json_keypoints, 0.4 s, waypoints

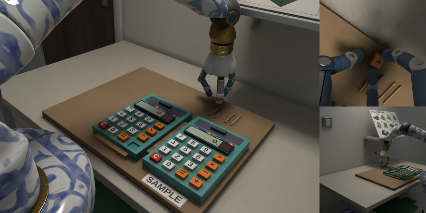R 678 -32 846, 17 0 -99, 11 -99 2, 32, tips 0 -24 146, 21 12 147, -21 12 146. Base. Camera 17 -328 1252, 66 51 -55, 64 -77 5
{"arm": {"points": [658.0, -31.5, 963.9, 675.1, -6.4, 845.0, 680.6, -57.7, 846.1], "thumb": [0.0, -23.6, 146.4], "index": [20.7, 12.3, 146.7], "middle": [-20.8, 11.6, 146.4]}, "base": [0.0, 0.0, 0.000]}

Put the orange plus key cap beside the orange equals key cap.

{"arm": {"points": [659.5, -31.5, 955.1, 676.8, -6.4, 836.2, 682.3, -57.6, 837.3], "thumb": [0.0, -22.6, 146.4], "index": [19.7, 11.3, 146.7], "middle": [-19.8, 11.1, 146.4]}, "base": [-0.1, 0.1, 0.000]}
